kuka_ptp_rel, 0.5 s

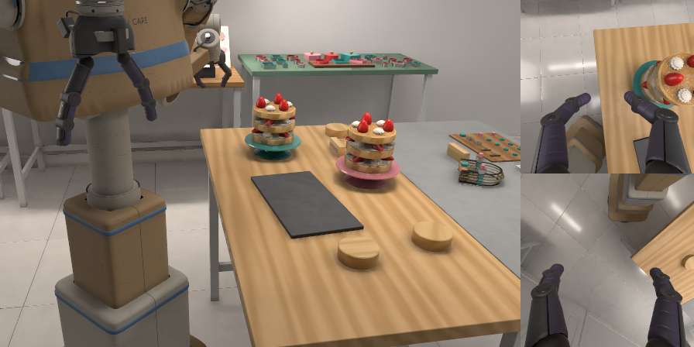R joints 128 32 -109 106 -84 31 71, 366 -250 1300, 0 0 -100, 0 100 0, 126, tips 0 -74 146, 0 74 147. L joints -25 -8 99 133 40 -107 95, -195 570 1122, -29 38 -87, 72 69 6, 50, tips 0 34 146, 0 -33 147. Torso joints 733. Base. Camera 941 -661 1522, -55 73 -40, 79 61 3

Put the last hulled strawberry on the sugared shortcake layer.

R: PTP_REL {A1 0.02, A2 0.07, A3 0.03, A4 0.11, A5 -0.01, A6 -0.01, A7 0.05}
L: PTP_REL {A1 0.76, A2 -1.98, A3 1.71, A4 1.49, A5 1.37, A6 -0.05, A7 -2.15}
L: GRIP(50.2)
